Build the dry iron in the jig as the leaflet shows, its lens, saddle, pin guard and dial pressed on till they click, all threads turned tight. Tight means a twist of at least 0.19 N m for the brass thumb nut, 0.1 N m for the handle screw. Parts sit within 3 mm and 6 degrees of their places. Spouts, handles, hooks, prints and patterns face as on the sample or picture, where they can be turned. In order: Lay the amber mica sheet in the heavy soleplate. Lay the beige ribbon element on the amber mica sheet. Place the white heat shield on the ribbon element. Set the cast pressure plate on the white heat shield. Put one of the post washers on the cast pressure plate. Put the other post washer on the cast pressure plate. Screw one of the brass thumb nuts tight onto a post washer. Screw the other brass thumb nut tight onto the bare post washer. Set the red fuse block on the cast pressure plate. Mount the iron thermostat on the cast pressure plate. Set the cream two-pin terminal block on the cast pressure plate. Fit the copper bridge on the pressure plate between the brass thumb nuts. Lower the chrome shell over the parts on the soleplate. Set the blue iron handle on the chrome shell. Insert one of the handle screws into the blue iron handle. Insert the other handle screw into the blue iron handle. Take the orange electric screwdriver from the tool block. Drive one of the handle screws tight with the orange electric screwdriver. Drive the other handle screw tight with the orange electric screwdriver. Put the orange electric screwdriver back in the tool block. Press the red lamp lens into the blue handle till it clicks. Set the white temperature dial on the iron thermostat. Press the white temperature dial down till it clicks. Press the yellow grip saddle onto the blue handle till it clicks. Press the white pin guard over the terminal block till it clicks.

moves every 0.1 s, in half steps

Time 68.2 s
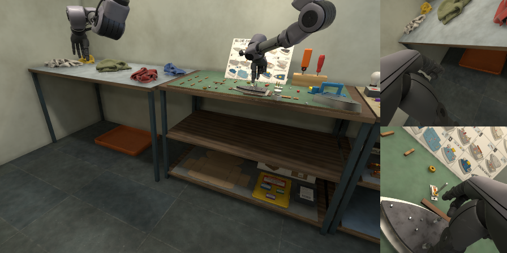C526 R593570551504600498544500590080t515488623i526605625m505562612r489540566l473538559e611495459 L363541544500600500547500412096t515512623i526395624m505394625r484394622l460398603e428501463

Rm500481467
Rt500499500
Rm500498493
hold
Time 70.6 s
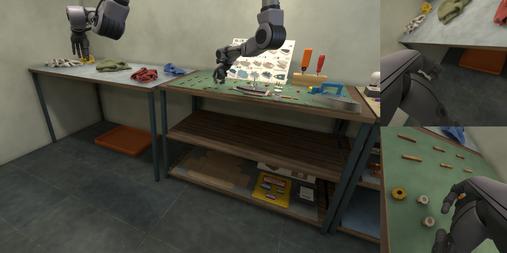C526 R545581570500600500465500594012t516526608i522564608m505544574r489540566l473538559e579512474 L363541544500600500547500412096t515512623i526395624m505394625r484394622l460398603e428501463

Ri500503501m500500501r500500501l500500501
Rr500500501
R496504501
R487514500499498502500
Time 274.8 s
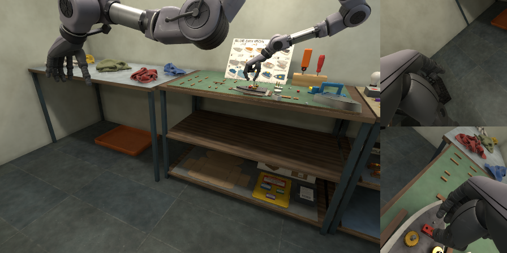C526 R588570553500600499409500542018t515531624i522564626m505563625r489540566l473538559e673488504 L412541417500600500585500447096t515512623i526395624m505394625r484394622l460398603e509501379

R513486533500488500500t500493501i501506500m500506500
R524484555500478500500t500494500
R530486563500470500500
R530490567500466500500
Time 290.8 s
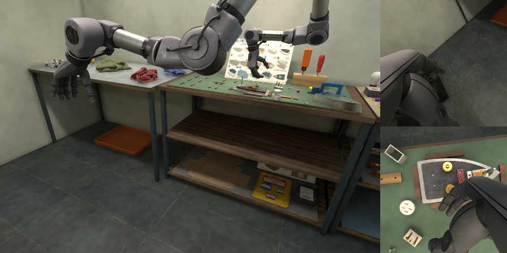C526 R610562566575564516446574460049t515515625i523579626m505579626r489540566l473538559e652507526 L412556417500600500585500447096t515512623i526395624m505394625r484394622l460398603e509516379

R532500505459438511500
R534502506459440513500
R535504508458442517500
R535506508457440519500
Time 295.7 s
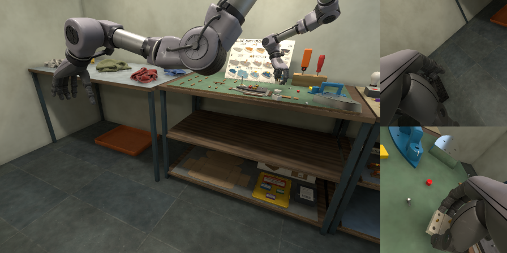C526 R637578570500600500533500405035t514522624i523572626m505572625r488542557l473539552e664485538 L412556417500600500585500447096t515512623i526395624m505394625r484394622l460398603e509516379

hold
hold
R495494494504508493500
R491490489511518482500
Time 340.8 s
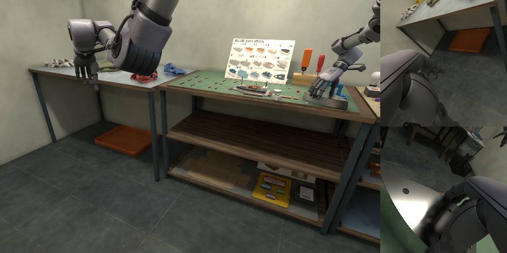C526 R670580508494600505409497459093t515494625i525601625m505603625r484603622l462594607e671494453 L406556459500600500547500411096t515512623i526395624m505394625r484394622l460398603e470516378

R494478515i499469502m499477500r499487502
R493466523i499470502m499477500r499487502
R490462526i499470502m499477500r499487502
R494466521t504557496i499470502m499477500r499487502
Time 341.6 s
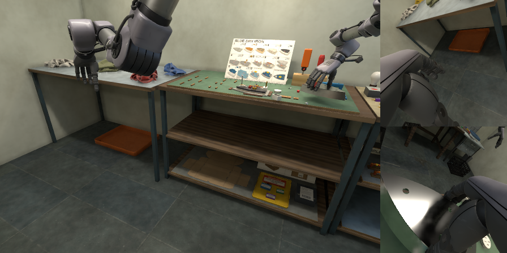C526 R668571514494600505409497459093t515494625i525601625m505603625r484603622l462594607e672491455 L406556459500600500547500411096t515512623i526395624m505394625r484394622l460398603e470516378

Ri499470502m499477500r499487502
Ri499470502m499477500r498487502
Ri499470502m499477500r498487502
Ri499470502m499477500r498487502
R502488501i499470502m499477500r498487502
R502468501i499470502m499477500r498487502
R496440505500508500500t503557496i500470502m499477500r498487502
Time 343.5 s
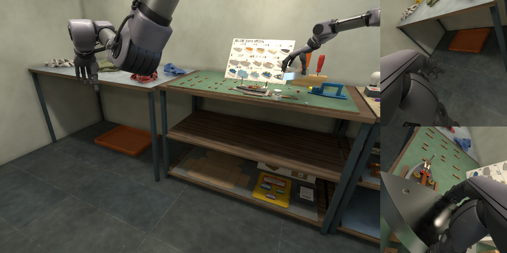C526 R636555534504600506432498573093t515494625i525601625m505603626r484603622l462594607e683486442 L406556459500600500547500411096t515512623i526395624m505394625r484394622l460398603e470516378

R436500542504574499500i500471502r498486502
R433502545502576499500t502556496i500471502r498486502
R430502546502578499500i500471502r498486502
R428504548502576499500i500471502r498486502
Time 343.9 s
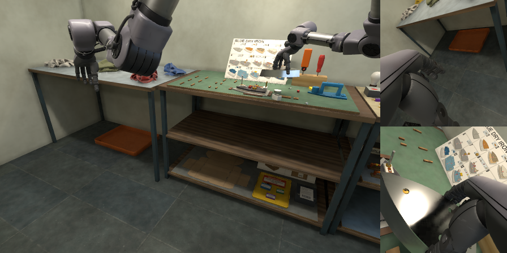C526 R623555543507600504480497598093t515494625i525601625m505603626r484603622l462594607e654515441 L406556459500600500547500412096t515512623i526395624m505394625r484394622l460398603e470516378

R429506544501570498500i500471502r498486502
R431508542501564498500i500471502r498486502
R437510538501554498500i500471503m499477500r498486502
R444510534501542498500i500471503m499477500r498486502
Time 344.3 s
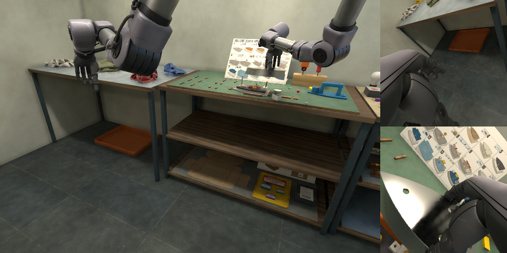C526 R610557552508600501526497597093t515494625i525601625m505603626r484603622l462594607e622522450 L406556459500600500547500412096t515512623i526395624m505394625r484394622l460398603e471516378

R455508524501530498500i500471503m499476500r498486502
R470504516501518498500i500471502m499476500r498486502
R485502510501510498500i500471502m499476500r498486502
R494500505t503555497i500471502m499476500r498486502
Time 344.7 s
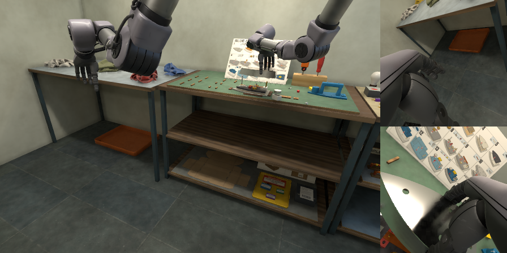C526 R603558556509600500541497591093t515494625i525601625m505603626r484603622l462594607e610519455 L406556459500600500547500411096t515512623i526395624m505394625r484394622l460398603e470516378

Ri500471502m499477500r498486502
R498498501i500471502m499477500r498486502
Ri501471502m499477500r498486502
Ri501471502m499477500r498486502
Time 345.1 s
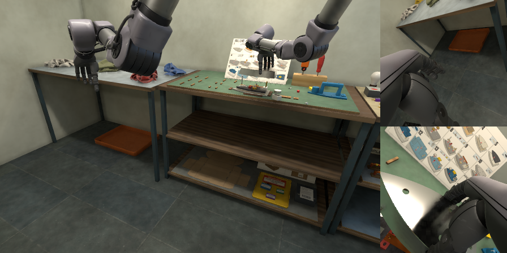C526 R603558556509600500541497591093t515494625i525601625m505603626r484603622l462594607e609519455 L406556459500600500547500411096t515512623i526395624m505394625r484394622l460398603e470516378

Ri501472502m499477500r498486502
R495500494i501472502m499477500r498486502
R481498486502500501500i501472502m499477500r498486502
R469504478504500501500i501472502m499477500r498486502
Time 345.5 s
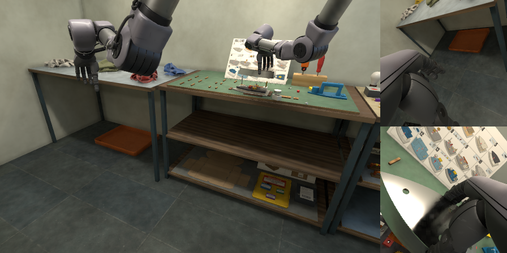C526 R600558554509600501541496591093t515494625i525601625m505603626r484603622l462594607e608520454 L406556459500600500547500411096t515512623i526395624m505394625r484394622l460398603e470516378

R460514472504502501500i501472502m499477500r498486502
R467524476i501472502m499477500r498486502
R481532486502500501500i501472503m499477500r498486502
R495530496i501472503m499477500r498486502
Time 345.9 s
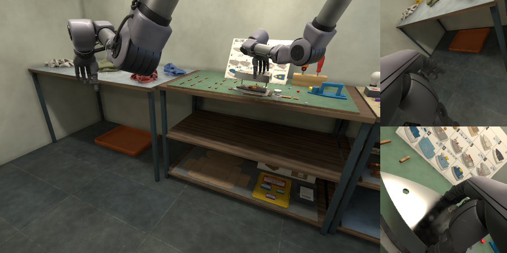C526 R595564550509600502542494591093t515494625i525601625m505603626r484603622l462594607e604522449 L406556459500600500547500411096t515512623i526395624m505394625r484394622l460398603e470516378

R501522498i501472502m499477500r497486502
R500512500i501472502m499476500r497486503
R500506500i501472502m499476500r497486503
Ri501472502m499477500r497486502
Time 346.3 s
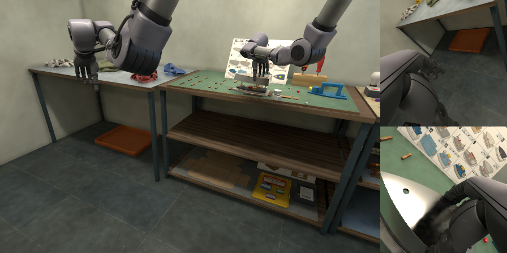C526 R595566550509600502542494591093t515493625i525601625m505603626r484603623l462594607e604522448 L406556459500600500547500411096t515512623i526395624m505394625r484394622l460398603e470516378

R500500500i501472502m499477499r497487502
Ri501472502m499477499r497487502
Ri501472502m499477499r497487502
Ri501472502m499477499r497487502
R499502502i501472502m499477499r497487502
R499508502i501472502m499477500r497487502
R498514501i501472502m499477500r497487502
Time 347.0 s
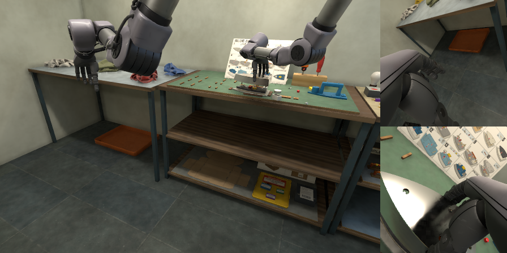C526 R595567550509600502542494591093t515493625i525601625m505602626r484603623l462594607e604522448 L406556459500600500547500411096t515512623i526395624m505394625r484394622l460398603e470516378

R498516499i501472502m499477499r497487502
R500514500i501472502m499477499r497487502
R502514501i501472502m499477499r497487502
R500516500i501472502m499477500r497487502
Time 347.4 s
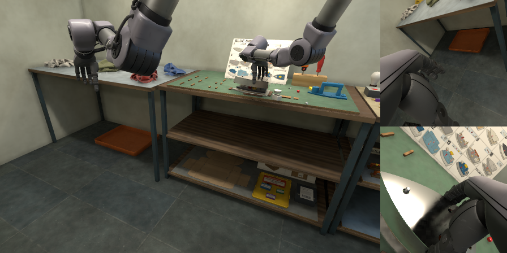C526 R594571550509600502542494591093t515493625i525601625m505602626r484603623l462594607e604522448 L406556459500600500547500411096t515512623i526395624m505394625r484394622l460398603e470516378

R500516500i501472502m499477500r497487502
R500514500i501472503m499477500r497488502
R500510500i501472502m499477499r497488502
R500506500i502472502m499476499r497487502
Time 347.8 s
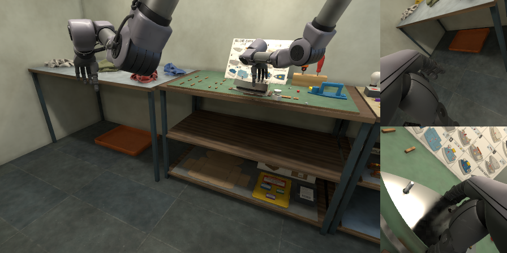C526 R594574550509600502542494591093t515494625i525601625m505603626r484603623l462594607e604522448 L406556459500600500547500411096t515512623i526395624m505394625r484394622l460398603e470516378

R500504500i502472502m499476499r497487502
Ri502472502m499476500r497487502
Ri502472503m499476500r497487502
Ri502472503m499476500r497487502
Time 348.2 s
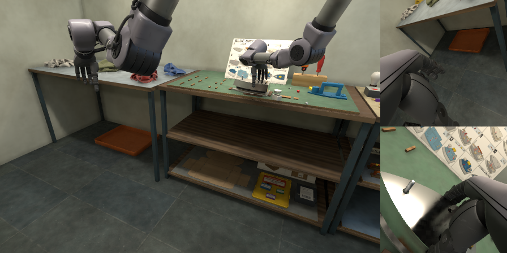C526 R594575550509600502542494591093t515494625i525601625m505603626r484603623l462594607e604522448 L406556459500600500547500411096t515512623i526395624m505394625r484394622l460398603e470516378

Ri502472502m499476499r497488502
Ri502472502m499476499r497487502
R499504502i502472502m499476499r497487502
R499514502i502473502m499476499r497488502
R498518499i502473502m499476499r497488502
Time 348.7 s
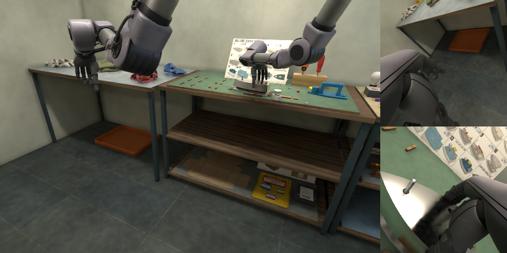C526 R594576550509600502542494591093t515493625i525601625m505602626r484603623l462594607e604522449 L406556459500600500547500411096t515512623i526395624m505394625r484394622l460398603e470516378

R498516499i502473502m499476499r497488502
R500510500i502472502m499476499r497487502
R499508502i502473503m499476500r497487502
R500506500i502473503m499476500r497488502
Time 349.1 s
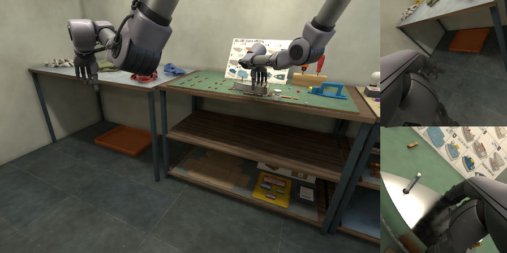C526 R594579550509600502542494591093t515493625i525601625m505603626r484603623l462594607e603522449 L406556459500600500547500411096t515512623i526395624m505394625r484394622l460398603e470516378

R500506500i502473502m499476499r497488502
R500504500i502472502m499476499r497487502
Ri502472502m499476499r497487502
Ri502473502m499476499r497487502
Ri502473502m499476499r497488502
Ri502473502m499476499r497488502
Rt501531503i501485503m499487501r498493501
Rt500503500i500499500m500499500r500499500
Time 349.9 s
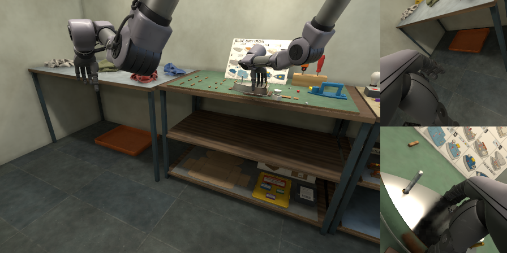C526 R594580550509600502542494591093t515493625i525601625m505603626r484603623l462594607e603522449 L406556459500600500547500411096t515512623i526395624m505394625r484394622l460398603e470516378

R500502500t500499500i500501500m500501500r500501500l500501500
hold
Ri500501500m500501500r500501500
Rt500501500r500501499l500501499
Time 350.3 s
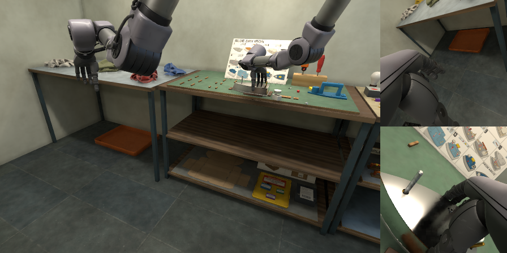C526 R594580550509600502542494591096t515490624i526603625m505604626r484604622l462595607e603522449 L406556459500600500547500411096t515512623i526395624m505394625r484394622l460398603e470516378

R500500500t500498499i500503499m500505498r500504498l499504498
Rt500493497i501508497m500508496r499508496l499506497
Rt500492497i501508497
Rt500495498i500504498m500503498r500504498l499506497
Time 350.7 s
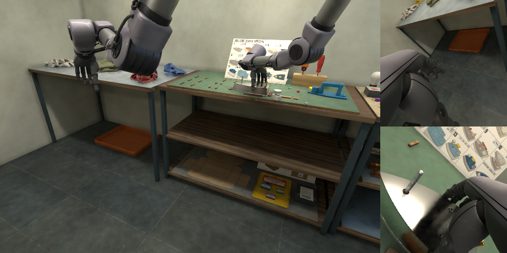C526 R594580550508600502542494591096t515485621i526610622m505611623r483612619l461598605e603522449 L406556459500600500547500411096t515512623i526395624m505394625r484394622l460398603e470516378

R500494500r500499500l499506496
R500480500i500499500m500498501r500498501l499504498
R500462500l499504497
R500442500m500499501
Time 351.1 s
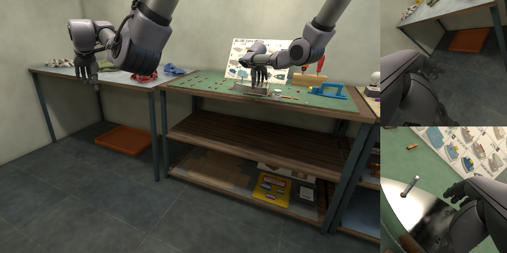C526 R594577550508600502542494591096t515483621i526610622m505611623r483611619l460602603e603522449 L406556459500600500547500411096t515512623i526395624m505394625r484394622l460398603e470516378

R500434500l499504497
R500438500
R500452500l499506496
R500470500l499504498
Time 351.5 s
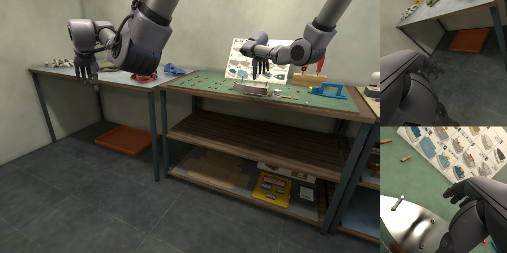C526 R594564550508600503542494591096t515483621i526610622m505611623r483611619l460603603e604522448 L406556459500600500547500411096t515512623i526395624m505394625r484394622l460398603e470516378

R500484500l499504497
R502492501
Rl500500499
Rl500499501
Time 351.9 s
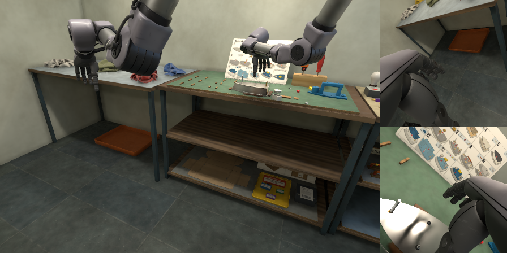C526 R594561550508600502542494591096t515483621i526610622m505611623r483611619l459607600e604522449 L406556459500600500547500411096t515512623i526395624m505394625r484394622l460398603e470516378

Rl500499501
hold
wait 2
Rt500501501i500499501r501493502l500499500
Rt500503502i500497502m500498501r503465499l504482506
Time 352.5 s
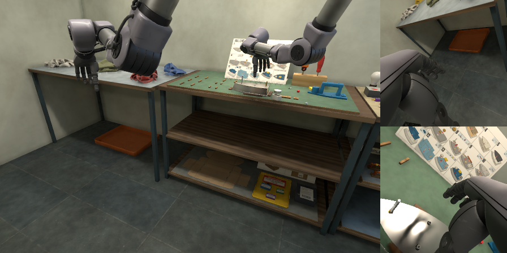C526 R594561550508600502542494591096t515483621i526610622m505611623r484609620l460605601e604522449 L406556459500600500547500411096t515512623i526395624m505394625r484394622l460398603e470516378

Rt500504502i500496502m500497502r505436476l510451501
Rt500504502m500496502r504442454l513436474
Ri500498501r502466452l509453455
Rl503481460
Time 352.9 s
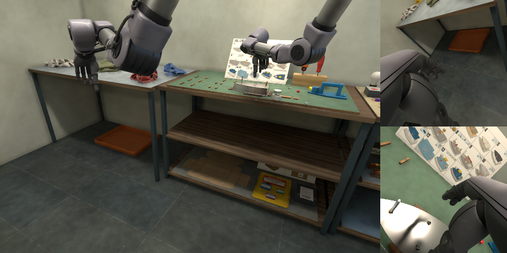C526 R594561550508600502542494591096t515488623i526606624m505607625r489541579l473539580e604522449 L406556459500600500547500411096t515512623i526395624m505394625r484394622l460398603e470516378

Rr500498490l500498480
Rr500500495l500500494
R500496500 L500496500
R500482500e499484502 L500484500e500484500
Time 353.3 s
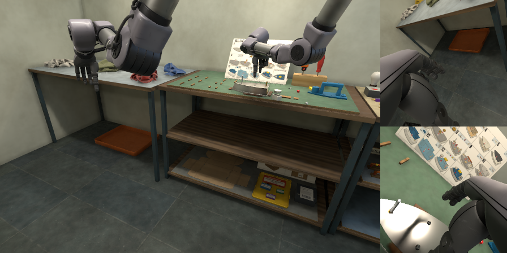C526 R594561550508600502542494591096t515488623i526606624m505606625r489540568l473537560e604522449 L406556459500600500547500411096t515512623i526395624m505394625r484394622l460398603e470516378

R500466500r500500499e499466502 L500466500e500466500
R499452502e499454502 L499452502e500454500
R500448500e499454502 L500448500e498454499
R500450500e499456502 L500450500e498456499
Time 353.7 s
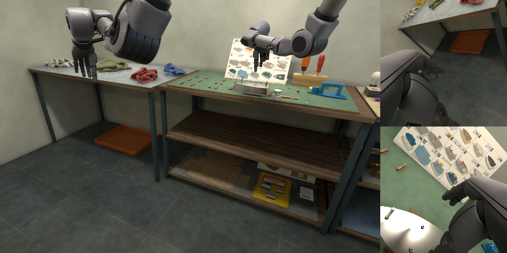C526 R594552551508600503542494591096t515488623i526606624m505606625r489540566l473537560e604514449 L406547459500600500547500411096t515512623i526395624m505394625r484394622l460398603e470508377

R500460500e500458500 L500460500e500458500
R500474500e500462500 L500474500e502464501
hold
hold
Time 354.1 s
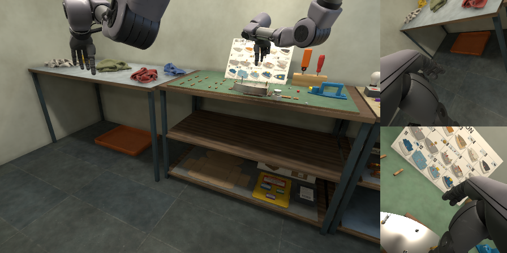C526 R594546551509600502542494591096t515488623i526606624m505606625r489540566l473537560e604506449 L406541459500600500547500411096t515512623i526395624m505394625r484394622l460398603e470501378

hold
hold
hold
R520502497t500508502i500497501m500497500
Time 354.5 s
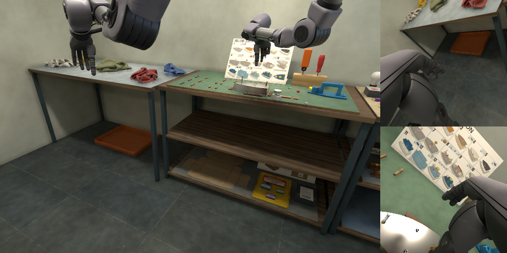C526 R594546550508600502542494591096t515488623i526606624m505606625r489540566l473537560e604507449 L406541459500600500547500411096t515512623i526395624m505394625r484394622l460398603e470501378

R544506492t500512502i499494501m500493500
R576510489499500502500t500514501i499491501m500490500
R596514486t500512500i499490500m500489500
R606514485499500502500t500510500i499490500m500489500
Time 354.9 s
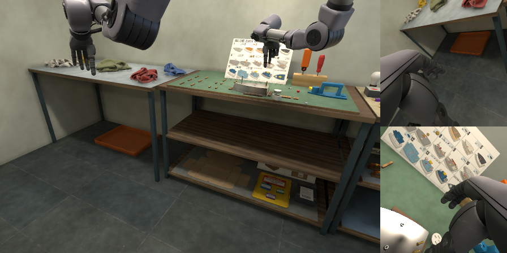C526 R605548549508600502542495591082t515501625i525597626m505598625r489540566l473537560e617509446 L406541459500600500547500411096t515512623i526395624m505394625r484394622l460398603e470501378

R611516483499502502500t500510500i499490500m500489500
R615516484499502504500t500510500i499490500m500489500
R615516484t500511500i499489500m500489500
R613514483499502502500t500509500i499489500m500489500
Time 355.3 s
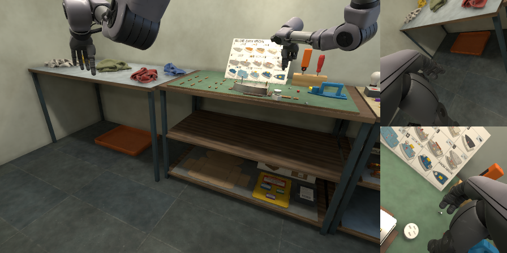C526 R632552545506600502542496590053t515515625i524583626m505583625r489540566l473537560e640506442 L406541459500600500547500411096t515512623i526395624m505394625r484394622l460398603e470501378

R611514483499502504500t500502500i499494500m500495500 L500500500
R611516485499502504500t500502500i500495500m500495500
R613516485499502502500t500503499m500497499
R613516483499502502500t502521495i499489498m500489497r500501498l500500498
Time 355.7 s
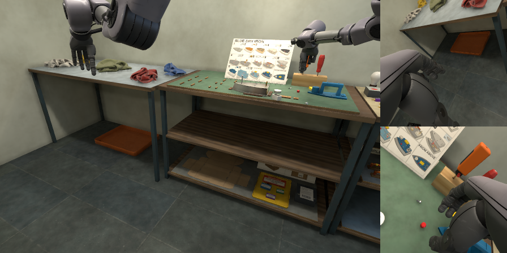C526 R652555541503600501544498590042t515519625i523576626m505576625r489540566l473537560e660497438 L406541459500600500547500411096t515512623i526395624m505394625r484394622l460398603e470501378

R614514481499502504500t500501500i500498500m500498500r500501500l500501500
R613514483m500501501
R611514485499502502500r500500501l500500501
R603516484499502502500
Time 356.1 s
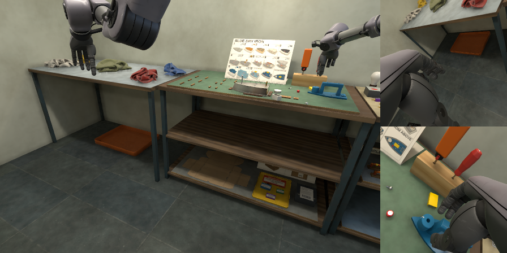C526 R678558537501600500545499589036t515522624i523573626m505573625r489541566l473538560e675485437 L406541459500600500547500411096t515512623i526395624m505394625r484394622l460398603e470501378

R594514486
R576510489
R559508492
R537506494500500500500
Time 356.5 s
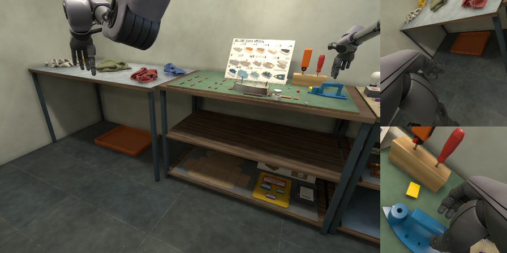C526 R695560535500600500545500589037t515521624i523573626m505573625r489541566l473538560e679480437 L406541459500600500547500411096t515512623i526395624m505394625r484394622l460398603e470501378

R520504495
R511502499
hold
hold
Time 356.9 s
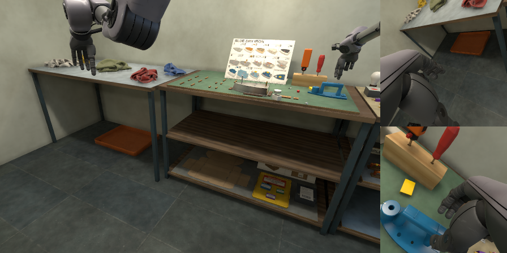C526 R698561534500600500545500589037t515521624i523573626m505573625r489541566l473538560e679479437 L406541459500600500547500411096t515512623i526395624m505394625r484394622l460398603e470501378

R501500498
hold
hold
R493510510
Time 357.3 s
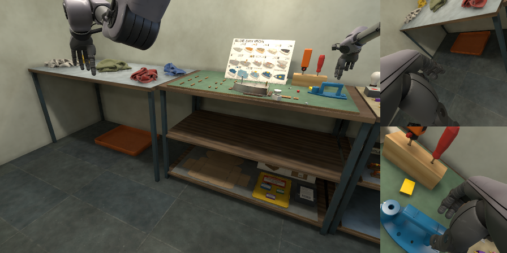C526 R698561534500600500545500589037t515521624i523573626m505573625r489541566l473538560e679479437 L406541459500600500547500411096t515512623i526395624m505394625r484394622l460398603e470501378

R486524521499502502500
R481534523
R482536520
R490534512
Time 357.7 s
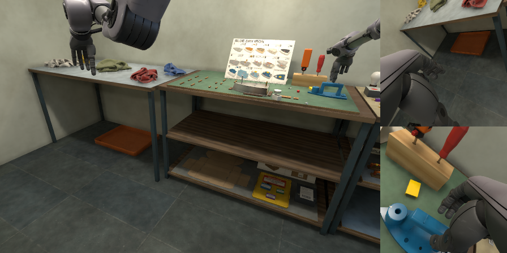C526 R695567538499600499546501589037t515521624i523573626m505573625r489541566l473538560e670487442 L406541459500600500547500411096t515512623i526395624m505394625r484394622l460398603e470501378

R494530505
R499522502
R500516500
hold
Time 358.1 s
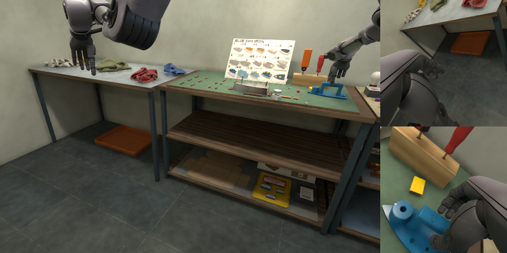C526 R695572539499600500546501589037t515521624i523573626m505573625r489541566l473538560e665490445 L406541459500600500547500411096t515512623i526395624m505394625r484394622l460398603e470501378

R500502500
hold
Rt500503500i500497500m500498500
Rt500506500i499494500m500495500
Rt500509500i499491500m500492500
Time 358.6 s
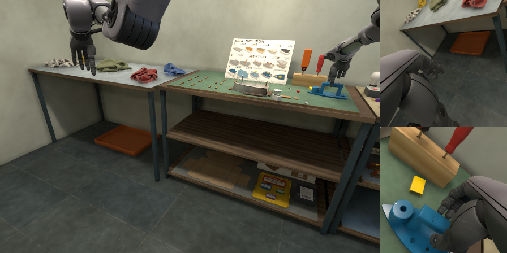C526 R695572539499600500546501589035t515522624i523572626m505572625r489541566l473538560e665490445 L406541459500600500547500411096t515512623i526395624m505394625r484394622l460398603e470501378

Rt500511500i499490500m500490500
Rt500509500i499494500m500490500
Rt501507498i500494498m500497498
Rt503526490i499486495m500490494r500500497l500500498
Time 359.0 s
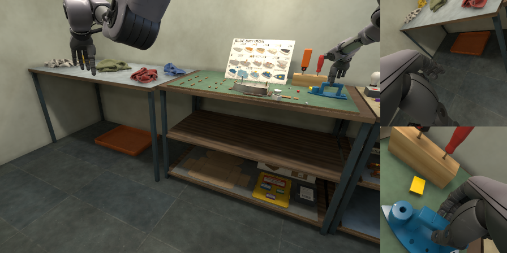C526 R695572539499600500546501589022t515527625i522564626m505565626r489541566l473538560e665490445 L406541459500600500547500411096t515512623i526395624m505394625r484394622l460398603e470501378

Rt505542479i498478491m500482490
R500498500t506545475i498475489m500479489r500500497l500500497
R500488500t507545475i498474489m500477489r500500497
R502476501i498473489l500500498
